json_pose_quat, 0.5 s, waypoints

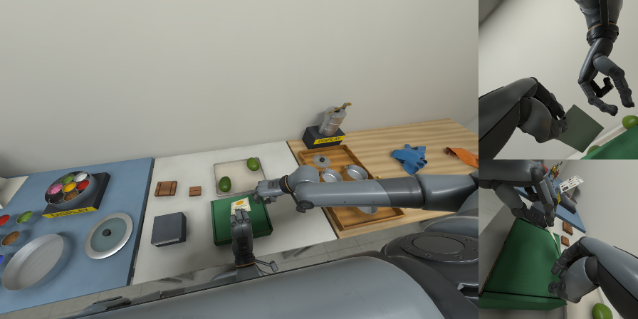R 391 -158 148, 4 8 -100, 37 93 8, 13, tips 17 32 124, 25 61 124, 6 62 125, -13 40 67. L 342 -57 185, 88 2 -47, -47 -1 -88, 0, tips 17 -36 123, 24 -51 124, 6 -47 124, -14 -42 56. Base. Camera 125 -13 771, 62 -11 -77, -17 -98 0
{"right": {"position": [0.391, -0.158, 0.148], "rotation": [0.011, 0.189, 0.981, 0.041], "gripper": 0.013, "thumb": [0.017, 0.032, 0.124], "index": [0.025, 0.061, 0.124], "middle": [0.006, 0.062, 0.125], "ring": [-0.013, 0.040, 0.067]}, "left": {"position": [0.342, -0.057, 0.185], "rotation": [0.368, -0.611, 0.601, -0.361], "gripper": 0.000, "thumb": [0.017, -0.036, 0.123], "index": [0.024, -0.051, 0.124], "middle": [0.006, -0.047, 0.124], "ring": [-0.014, -0.042, 0.056]}, "base": [0.000, 0.000, 0.000]}

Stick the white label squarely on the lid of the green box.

{"right": {"position": [0.391, -0.157, 0.148], "index": [0.025, 0.060, 0.124]}, "left": {"position": [0.341, -0.056, 0.185], "thumb": [0.018, -0.043, 0.121], "index": [0.024, -0.049, 0.123], "middle": [0.006, -0.043, 0.122], "ring": [-0.014, -0.043, 0.056]}}
